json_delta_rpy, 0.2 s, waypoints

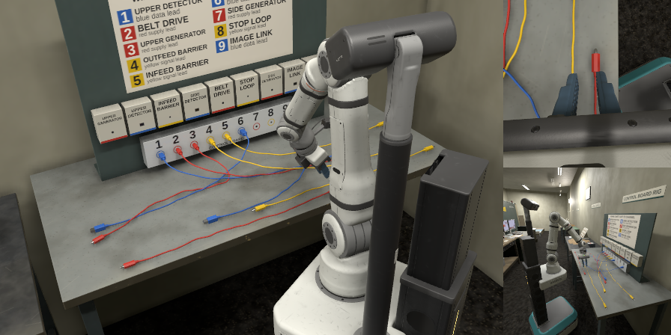R 283 -268 82, -19 -46 -86, -92 39 0, 21. Base. Camera -336 871 936, 52 -66 -54, -81 -59 -6

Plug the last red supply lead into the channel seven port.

{"arm": {"position": {"x": -10.7, "y": 4.6, "z": -10.0}, "rotation": {"roll": 0.3, "pitch": 0.4, "yaw": -2.5}}, "base": {"forward": -0.1, "left": 0.0, "turn_left": 0.0}}
